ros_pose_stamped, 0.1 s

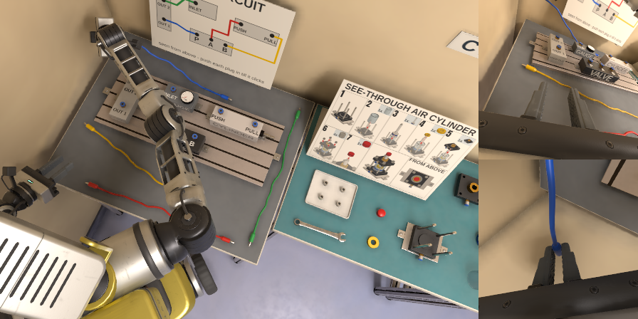R 755 -224 141, 65 11 -75, -73 36 -58, 12. L 424 30 109, 43 -83 -35, -83 -52 21, 33. Base. Camera -64 -217 1182, 24 -19 -95, -46 -89 6
right_pose: {position: {x: 0.7552, y: -0.2237, z: 0.1415}, orientation: {x: -0.545, y: 0.761, z: -0.153, w: 0.318}}
right_gripper: {position: 0.0122}
left_pose: {position: {x: 0.4240, y: 0.0296, z: 0.1095}, orientation: {x: 0.746, y: -0.345, z: 0.450, w: 0.350}}
left_gripper: {position: 0.0326}
base: {forward: 0.0000, left: 0.0000, turn_left: 0.000}

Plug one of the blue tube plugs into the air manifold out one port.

right_pose: {position: {x: 0.7537, y: -0.2073, z: 0.1654}, orientation: {x: -0.632, y: 0.688, z: -0.190, w: 0.302}}
right_gripper: {position: 0.0000}
left_pose: {position: {x: 0.4240, y: 0.0295, z: 0.1096}, orientation: {x: 0.746, y: -0.345, z: 0.450, w: 0.350}}
base: {forward: 0.0003, left: 0.0000, turn_left: 0.000}
